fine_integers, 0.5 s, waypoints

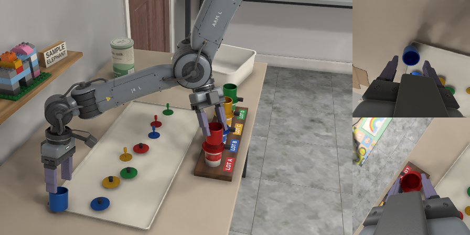R 85 208 144, -19 46 -87, 93 38 -1, 51. L 542 324 87, 12 19 -97, -38 -90 -22, 68. Base. Camera 325 1236 830, -10 -85 -52, -99 12 -1
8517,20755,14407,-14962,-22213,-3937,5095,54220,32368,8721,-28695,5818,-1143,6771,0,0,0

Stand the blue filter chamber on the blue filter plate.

8641,20746,13143,-14969,-22209,-3938,4465,54773,33028,5865,-28694,5816,-1145,6771,-12,4,-1
